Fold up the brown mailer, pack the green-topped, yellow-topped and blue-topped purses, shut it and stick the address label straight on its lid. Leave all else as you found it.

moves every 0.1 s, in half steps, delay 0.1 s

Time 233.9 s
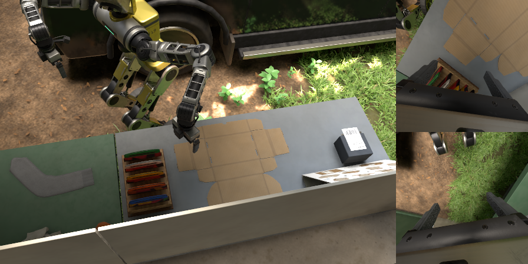C559 R349793508500600500563500422110e322750576 L492797415500600500563500422110e509746483

B500500460
L503500500 B500500469
B500500477
R502500499 B500500486
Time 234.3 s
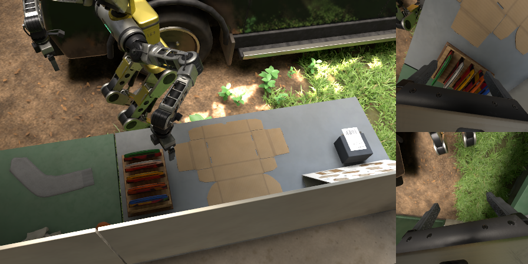C559 R343793516500600500554500416110e323750585 L475797409500600500554500416110e501746477

L503500500
B503500506
B507500518
B511500530
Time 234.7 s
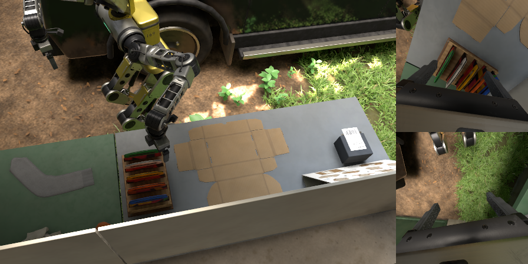C559 R342792518500600500553500415110e323750586 L473797409500600500553500415110e499746475

R500500497 L501500502 B515501540
B519501550
B523501558
L502500499 B525501565
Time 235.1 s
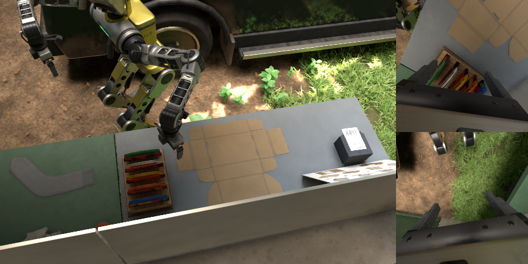C559 R344792504500600500562500422110e317750570 L486797411500600500562500422110e505746481

B527502571
R502500499 B529502576
B530502578
B529502578
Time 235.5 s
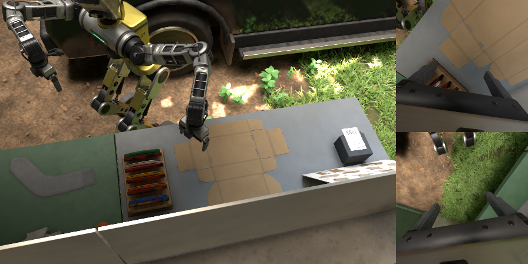C559 R351792481500600500577500437110e311750540 L510797420500600500577500437110e513746492

L501500502 B529502576
B528502573
B526502568
B523502561
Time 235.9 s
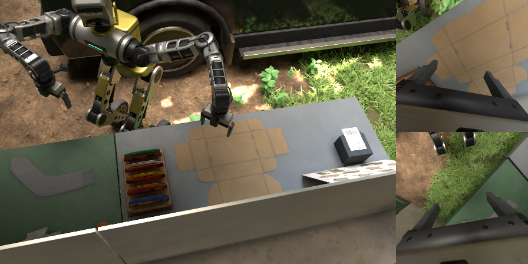C559 R364792458500600500590500456110e311750506 L532797435500600500590500456110e519746506

L500500500 B520501553
L499500498 B517500544
R498500501 B513500534
L499500498 B508500523
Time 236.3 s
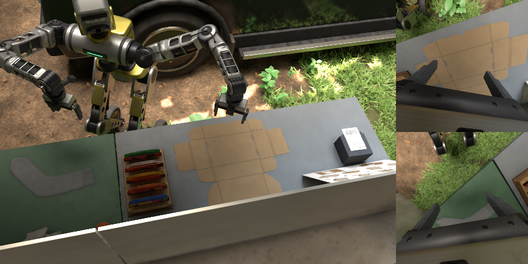C559 R376792443500600500596500472110e317750482 L546797449500600500596500472110e521746517

B504500511
R498500501 L499500498
hold
hold
